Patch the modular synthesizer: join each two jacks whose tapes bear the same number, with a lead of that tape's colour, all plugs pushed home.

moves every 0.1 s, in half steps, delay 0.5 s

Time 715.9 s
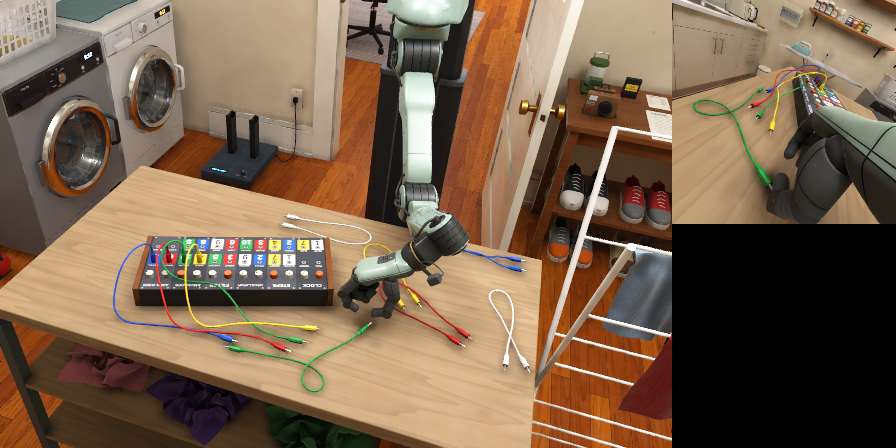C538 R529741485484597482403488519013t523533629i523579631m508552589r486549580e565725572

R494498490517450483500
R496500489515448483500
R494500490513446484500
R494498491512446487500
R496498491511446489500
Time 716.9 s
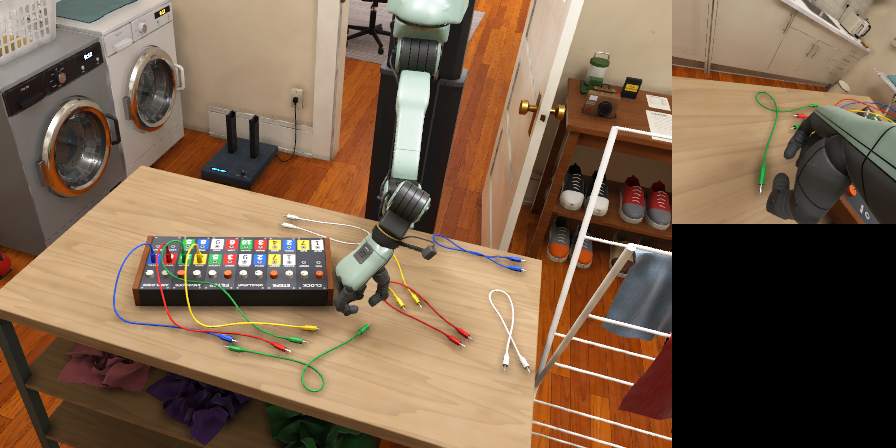C538 R527734482512599505414513451013t523534629i523579630m508552589r486549580e553720569

R497500493501444491500
R497500493497444493500
R498500494494444491500
R500500494492446490500
R498498494490446491500
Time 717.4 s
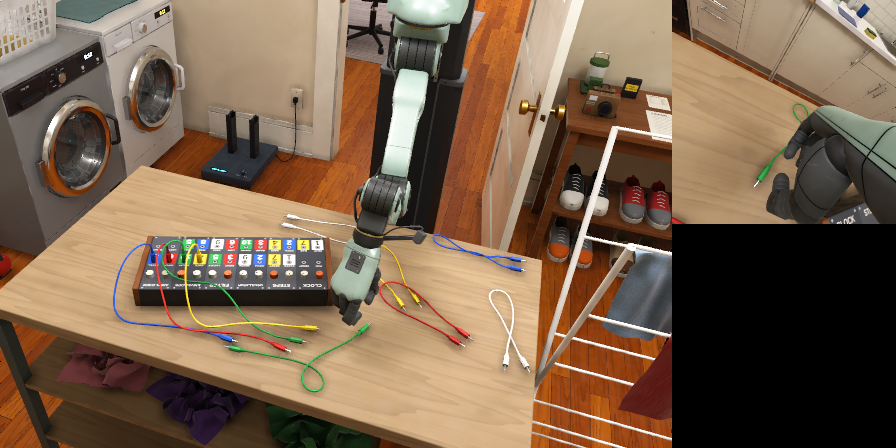C538 R527734480513597519452523415013t523534629i523579630m508552589r486549580e545717567

R498498494486446491500
R496500495483448490500
R498500494481448490500
R496498495479450489500
R495498493476452488500
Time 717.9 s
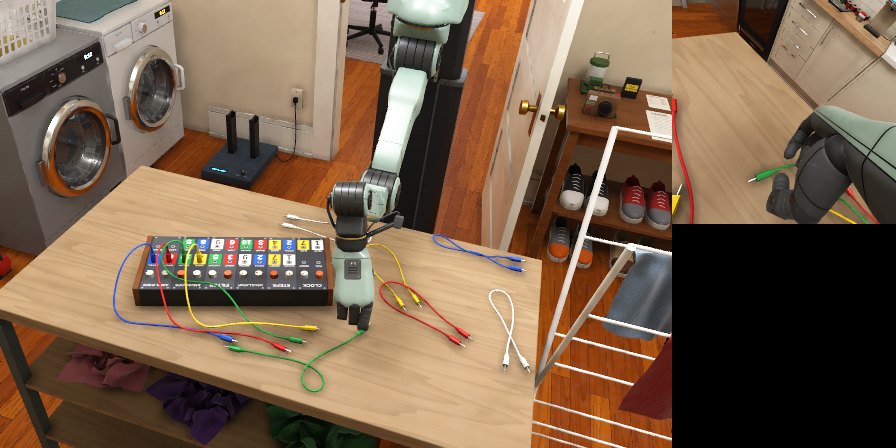C538 R526734478509597523504522403013t523534629i523579630m508552589r486549580e538713566

R493506494476458488500
R495518493479468489500
R496534495486480493500
R499544498494490496500
R500536500499498498500
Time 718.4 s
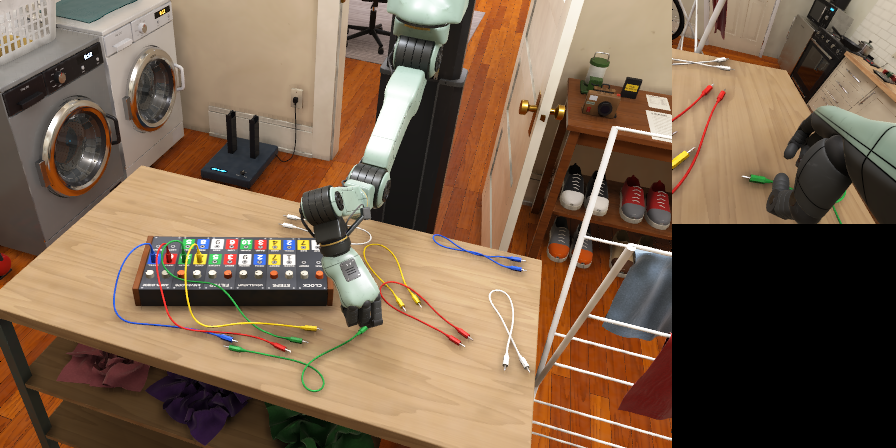C538 R526733476508599511553505416013t523534629i523579630m508552589r486549580e530709566

R501516502
hold
R500500500
hold
hold
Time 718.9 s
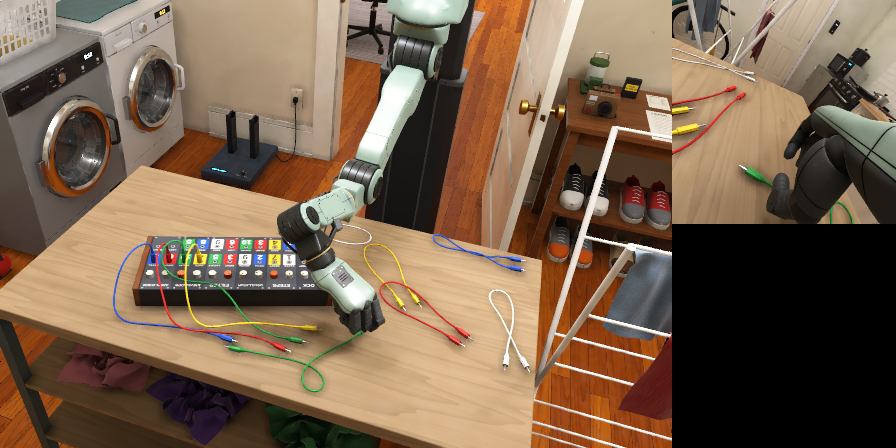C538 R525740474515599498573487433013t523534629i523579630m508552589r486549580e526708567

R509516512
R518530523500498500500
R518534523
R512526515
R506520509
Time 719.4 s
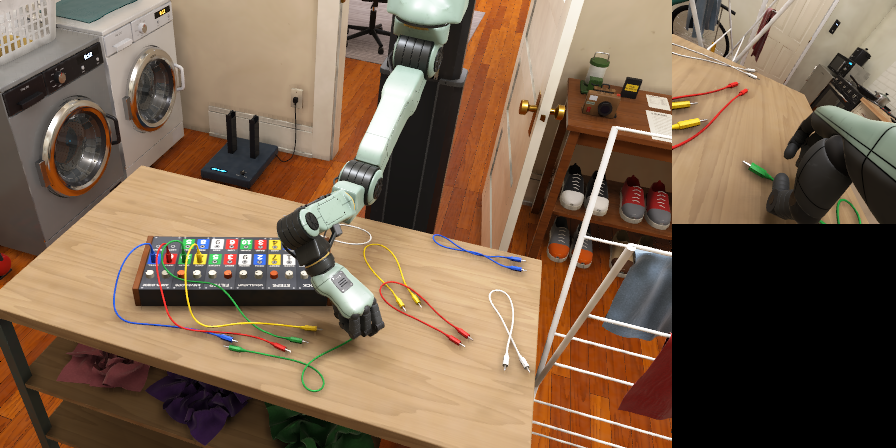C538 R525742474515599498573487433013t523534629i523579630m508552589r486549580e526709567

R503516503
R500512500
R500506500
hold
hold
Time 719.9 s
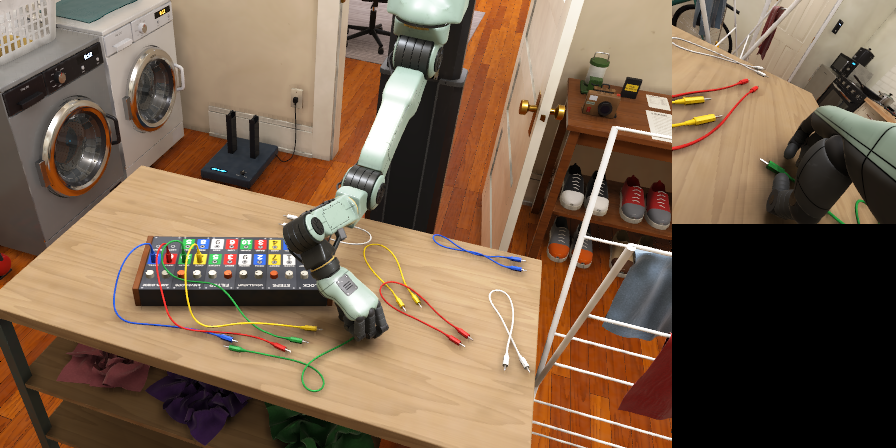C538 R528748478515599498574487434013t523534629i523579630m508552589r486549580e529715571

Rt500502500i501497500
Rt500503500i501495500
Rt500503500
Rt499503500i500495500
Ri500495500
Rt499502501i500495500
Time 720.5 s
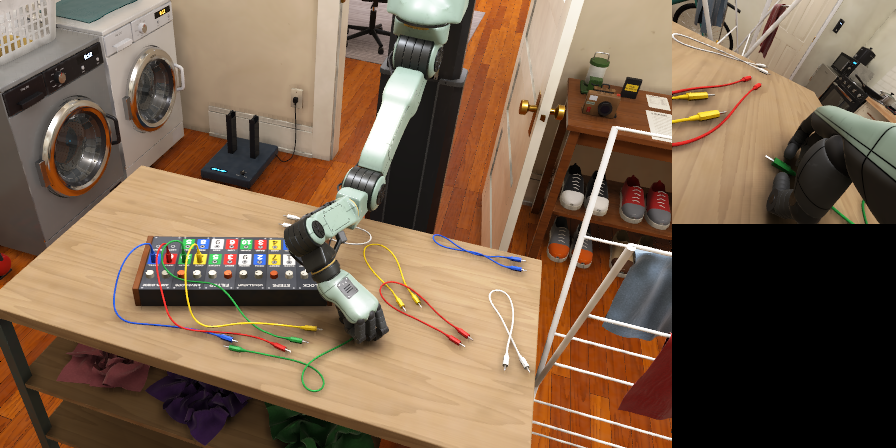C538 R528750478515599498574488434012t523534628i523579630m508552589r486549580e529716572

Rt500502501i501495500
Rt500502501i500495500
Rt500503500i500495500
Rt500504500i500499500
Rt501502499i501497498
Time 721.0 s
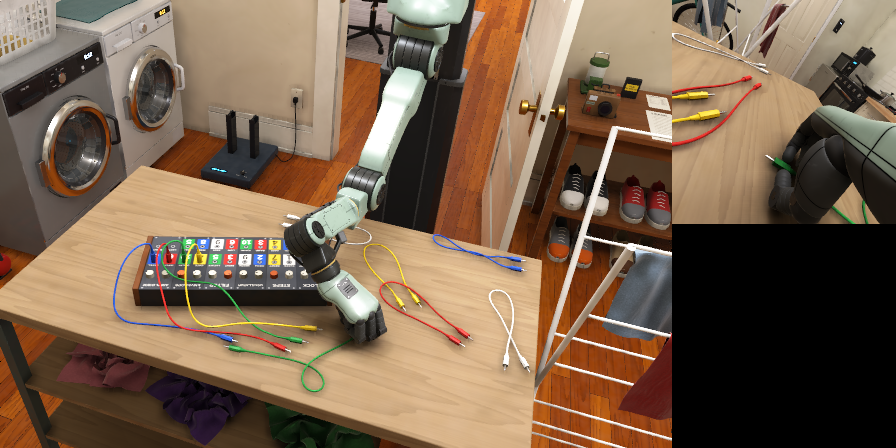C538 R528751478515599498574488434004t522538628i524571631m508552589r486549580e529716572

Rt501508496i502491495m500500497r500500497
Rt502514493i503486491m500499496r500500496
R502504499t502515492i503485491
Rt502516493i503485491m500500496r500500497
Rm500500496r500500497
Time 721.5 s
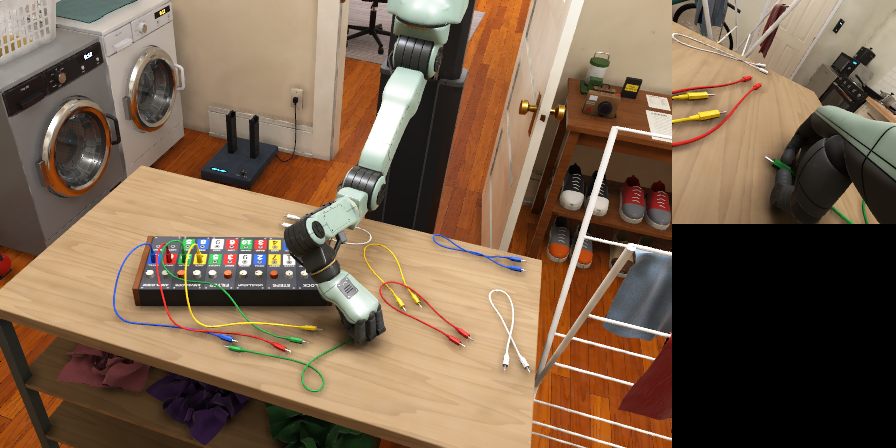C538 R528750478515599498574488434000t522541629i525567631m508552589r486549580e529716572

Rm500500496r500500497
R500504500i503484491m500500496r500501497
Rm500500496r500501497
hold
Ri503484490m500501497r500501497
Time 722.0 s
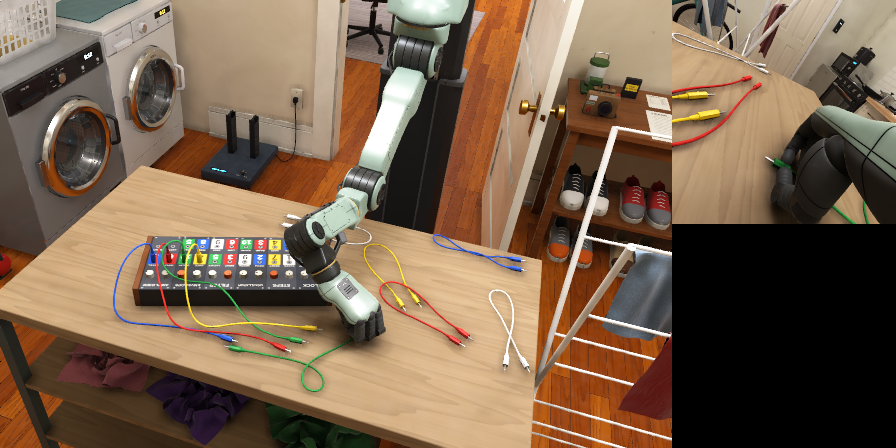C538 R528751478515599498574487434000t522542627i525566630m508552585r486549576e529716572

R500504500
hold
Rm500501498r500501498
hold
R500488500t504521488i505479485m500501499
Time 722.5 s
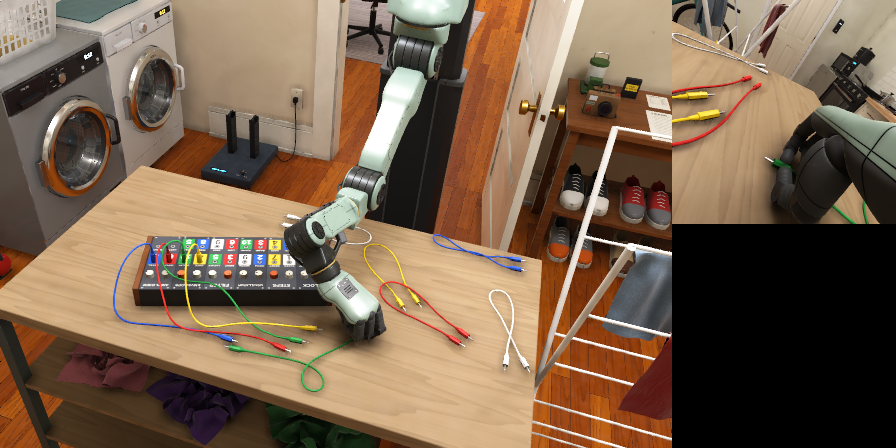C538 R528751478515599498574487434000t522543628i526565631m508552579r486550571e529716572

R500466500498502501500t504523487i505477484
R492436497498506501500i505477483
R481410497497510499500
R464394495497514499500
R447394491497516499500
R435394487497518499500
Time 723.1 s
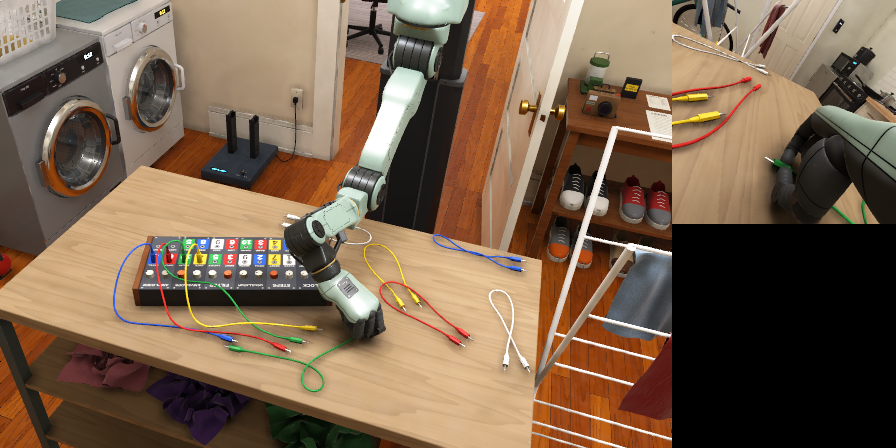C538 R528749478515599498573487433000t522543628i525565631m508554576r486551567e529716572

R428396487496520500500
R426396486496522500500
R426398486496522500500
R430394487494522500500
R433392488494524500500
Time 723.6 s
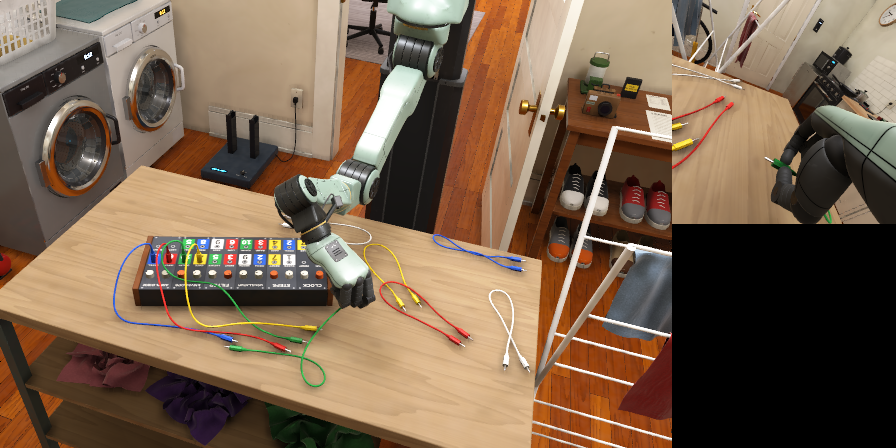C538 R519723476515599493565485425000t522543628i525565631m508554576r486551567e524709569

R440390489494524500500
R449386490494524500500
R458382491494524502500
R465378494494524502500
R475376497494522502500
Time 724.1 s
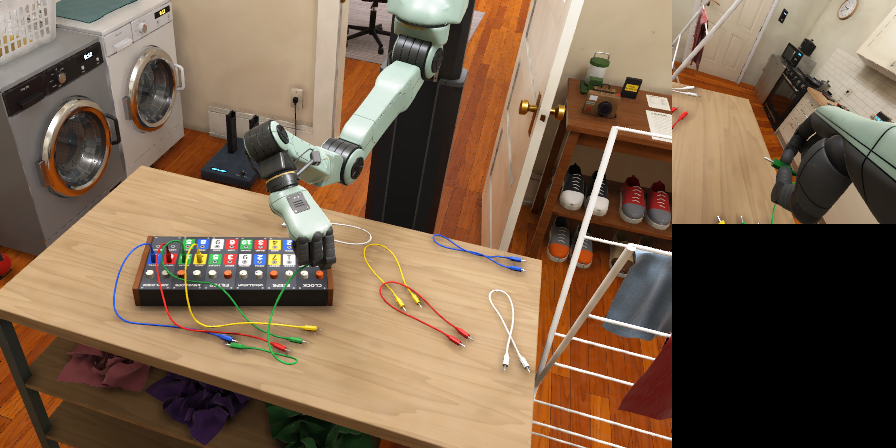C538 R501697473514598487550482415000t522543628i525565631m508554576r486551567e512692565

R481374497494520502500
R486374497494520502500
R491376499494518502500
R496386500496516501500
R498398501496512501500
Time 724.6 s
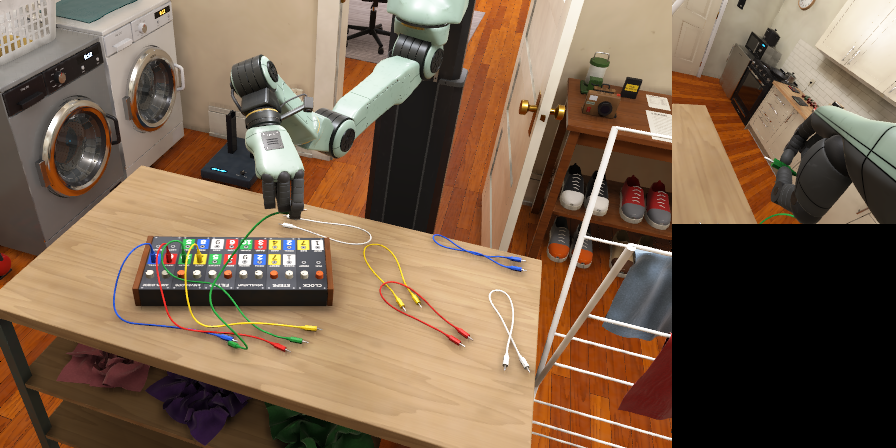C538 R487665470510597479529477407000t522543628i525565631m508554576r486551567e505672562

R500418500497508503500
R500440500499506503500
R500464500498504501500
R500486500
hold
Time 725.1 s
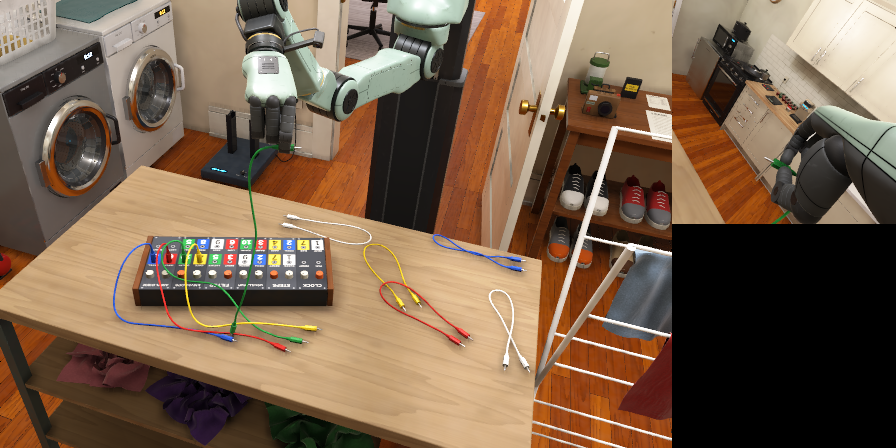C538 R483628469505596474512473404000t522543628i525565631m508554576r486551567e505647560

R499500498
hold
hold
hold
hold
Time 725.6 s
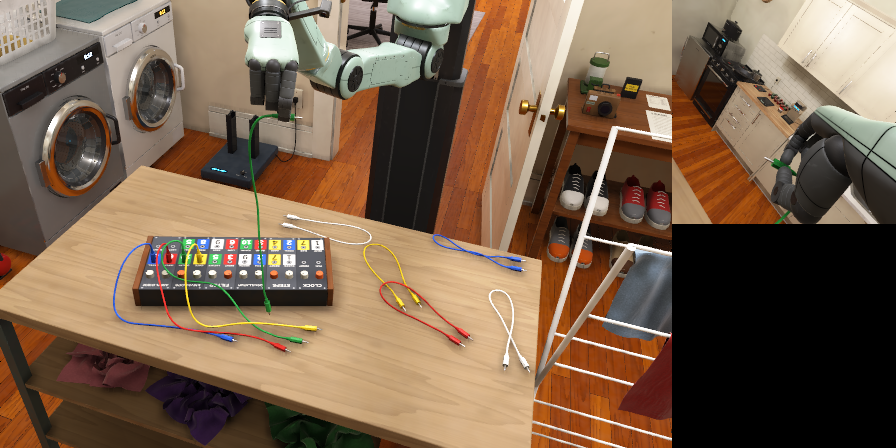C538 R483617469503596472508472404000t522543628i525565631m508554576r486551567e506634561

hold
hold
hold
hold
hold
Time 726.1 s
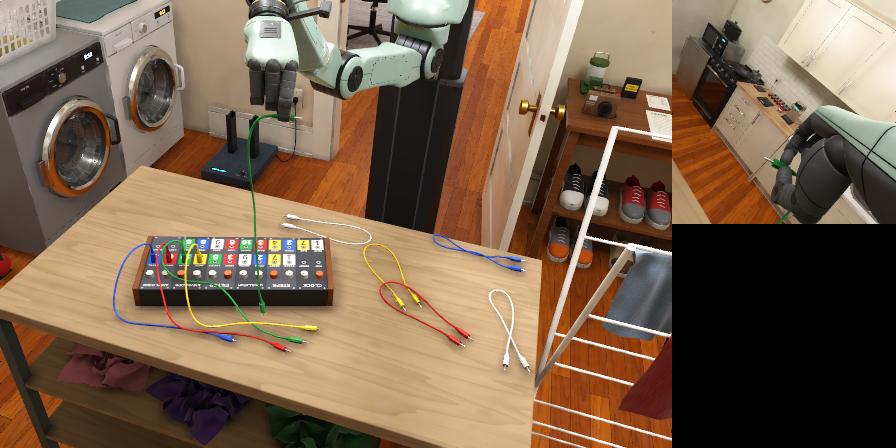C538 R483617469503596472508472404000t522543628i525565631m508554576r486551567e506634561

R500496500
R501484502e500484500
R501466502e500466500
R501452502e501452502
R501454502e503454501
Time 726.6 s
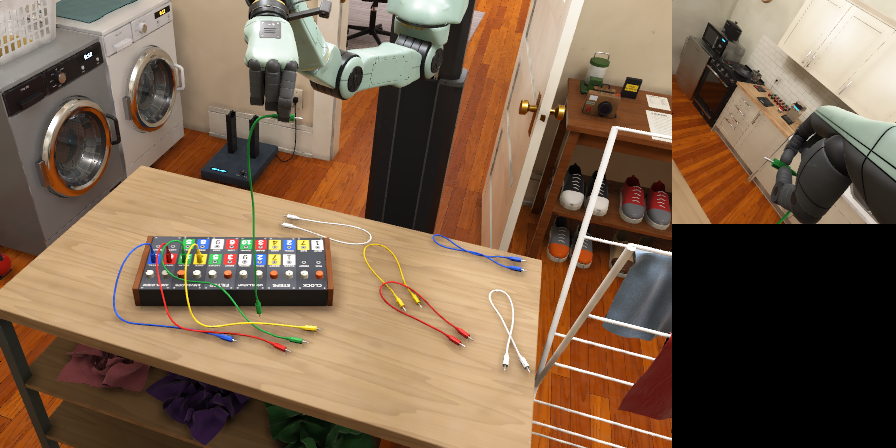C538 R483617469503596472508472404000t522543628i525565631m508554576r486551567e506634561

R500464500e500462500
R499468498e499468498
R499468498e499468498
R501472502e499476496
R501486502
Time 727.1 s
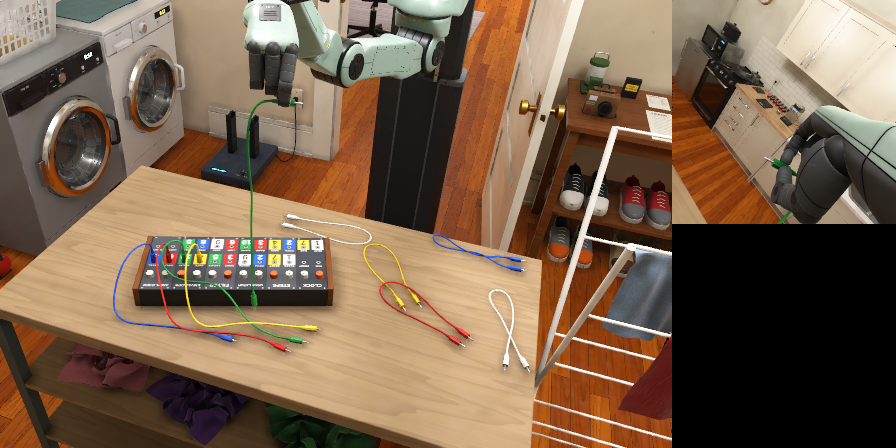C538 R483609469503596472508472404000t522543628i525565631m508554576r486551567e506627562

hold
Rt505523487i505477482
hold
hold
hold
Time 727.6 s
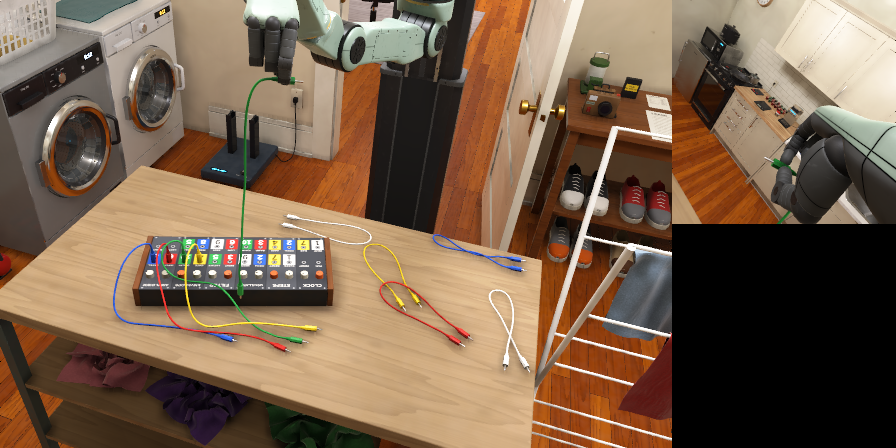C538 R483601469503596472508472404000t522543628i525565631m508554576r486551567e506618561

hold
hold
hold
hold
hold
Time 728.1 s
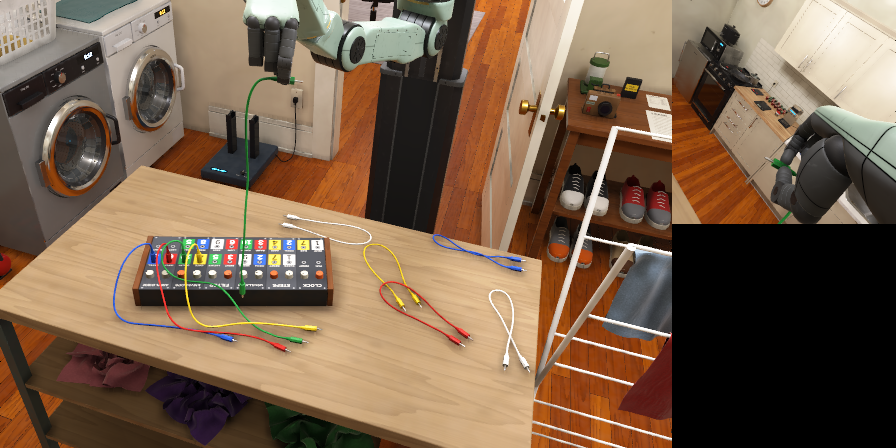C538 R483601469503596472508472404000t522543628i525565631m508554576r486551567e506617561

R498494505500502500500
R493492509502506499500
R485490517503506501500
R477490524503506501500
R469492531502508499500
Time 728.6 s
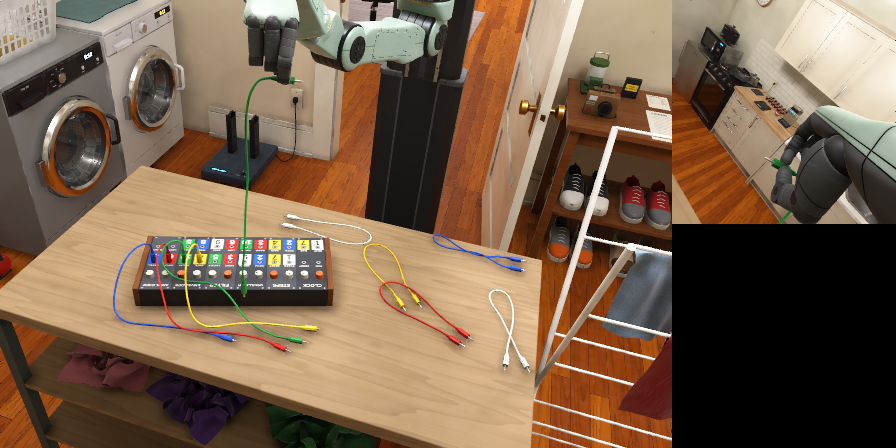C538 R483601469503596472508472404000t522543628i525565631m508554576r486551567e506617561

R463494538502508499500
R456494547503508501500
R449496555503508501500
R443498561502508499500
R438500565502510499500
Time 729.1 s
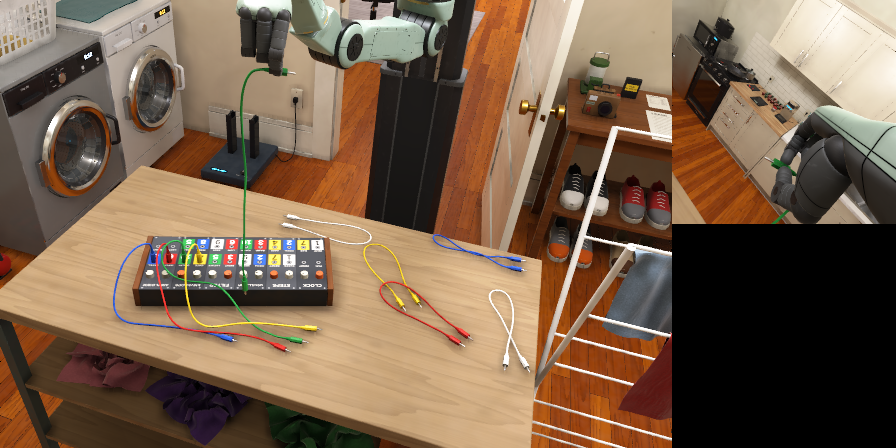C538 R479599473501596474504474404000t522543628i525565631m508554576r486551567e505617563

R434502571502510499500
R429504575504510500500
R424506580504510500500
R423508582504510499500
R420512585504510499500
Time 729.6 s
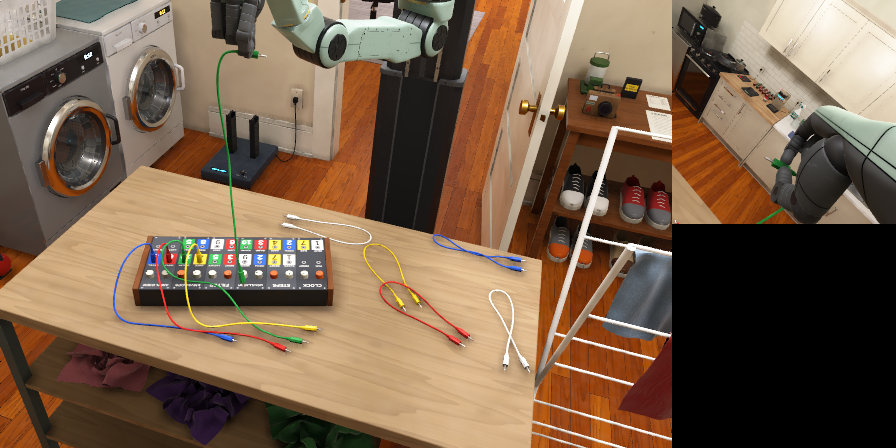C538 R465598488499597475496475403000t522543628i525565631m508554576r486551567e497619568

R418514586503510501500
R418516586503510501500
R420520585504512499500
R422522585504512499500
R423524582503510501500
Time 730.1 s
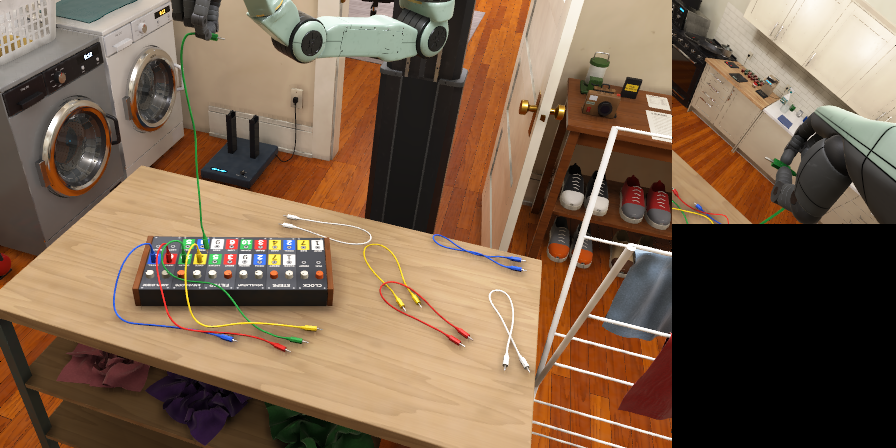C538 R444600509497597478486477404000t522543628i525565631m508554576r486551567e484622581

R424528580503510501500
R427530576504510499500
R432532572504510499500
R437532568503510501500
R443536561503510501500
